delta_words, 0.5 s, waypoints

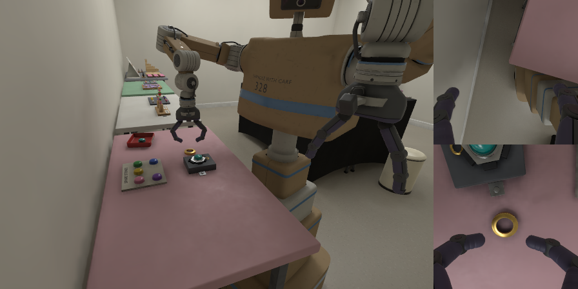R -107 348 803, 0 100 0, -99 0 -12, 51, tips 0 -34 132, 0 33 133. L 242 192 340, 0 100 0, -63 0 78, 126, tips 0 75 146, 0 -74 147. Base. Camera 397, 1 41 91, 100 -1 0

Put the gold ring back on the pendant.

R right 1 down 48 open 1t500500500i500500499 L right 0 tipaway 0 B500500500
